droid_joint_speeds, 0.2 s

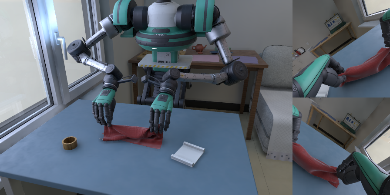R joints 49 48 -74 114 5 -62 80, 513 -115 58, 26 7 -96, 97 0 26, 0, tips 16 38 124, 22 49 125, 4 47 125, -13 47 122, -28 49 110. L joints 26 31 -48 112 -3 -65 60, 511 73 58, 25 -9 -96, -97 -1 -25, 0, tips 15 -34 125, 21 -49 125, 4 -49 125, -13 -47 122, -28 -48 109. Torso joints 263. Base. Camera 1180 264 478, -88 -29 -39, -30 95 -3

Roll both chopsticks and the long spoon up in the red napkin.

[0.19, -0.09, 0.07, -0.14, 1.07, -0.24, -0.49, 1.00, 0.000, 0.000, 0.000, 0.000, -0.005, -0.001, 0.000, 0.000, 0.000, 0.000, 0.000, 0.000, 0.000, 0.000, 0.000, 0.20, -0.12, 0.11, -0.15, 0.83, -0.53, -0.35, 1.00, 0.000, 0.000, 0.000, 0.000, 0.000, 0.000, 0.000, 0.000, 0.000, 0.000, 0.000, 0.000, 0.000, 0.000, 0.000, 0.000, 0.000, 0.000, 0.00]
